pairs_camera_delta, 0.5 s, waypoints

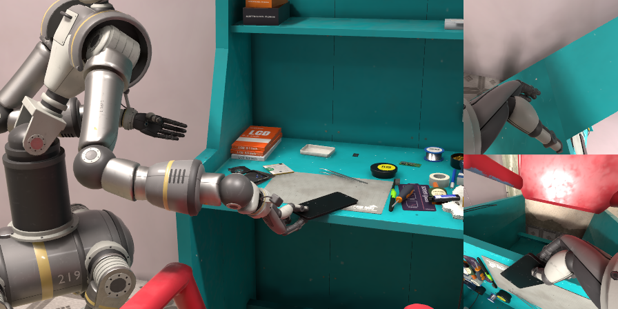R 162 132 1558, 82 -22 54, 3 94 34, 1, tips 13 31 104, 19 44 105, 7 44 105, -8 34 53, -17 33 48. L -171 -86 1979, 73 17 -66, -64 -17 -75, 81, tips 13 10 103, 18 -89 104, 3 -89 105, -11 -90 102, -24 -88 86. Camera 1407, -3 -94 -34

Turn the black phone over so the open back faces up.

R: position x=+0 y=-10 z=-4 rotation rx=-0.3 ry=+0.2 rz=-0.4 grip=-1 thumb thumb_x=+4 thumb_y=+28 thumb_z=-14 index index_x=-3 index_y=-15 index_z=-7 middle middle_x=-3 middle_y=-14 middle_z=-8 ring ring_x=-1 ring_y=+0 ring_z=-3 little little_x=+0 little_y=+0 little_z=-3 | L: rotation rx=+0.1 ry=-0.1 rz=+0.1
